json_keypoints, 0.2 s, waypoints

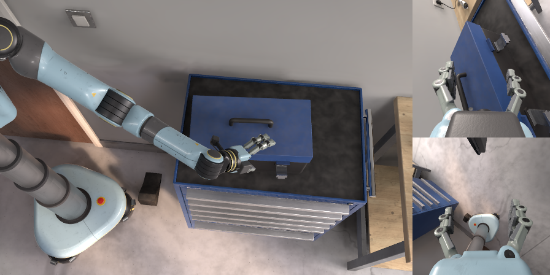R 504 -246 1101, 37 16 -92, -12 -97 -21, 104. L 609 668 1159, 16 77 -61, 14 -63 -76, 98. Camera 875 269 2369, -32 23 -92, 62 78 -2
{"right": {"points": [460.1, -264.7, 1211.0, 511.3, -185.6, 1114.3, 496.6, -305.8, 1087.6]}, "left": {"points": [589.7, 574.8, 1232.8, 617.2, 630.7, 1114.6, 600.5, 704.9, 1204.2]}}

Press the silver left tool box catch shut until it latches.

{"right": {"points": [459.7, -265.2, 1211.0, 510.9, -186.0, 1114.4, 496.2, -306.2, 1087.7]}, "left": {"points": [577.7, 537.0, 1233.2, 603.7, 599.2, 1117.4, 594.1, 668.6, 1214.0]}}
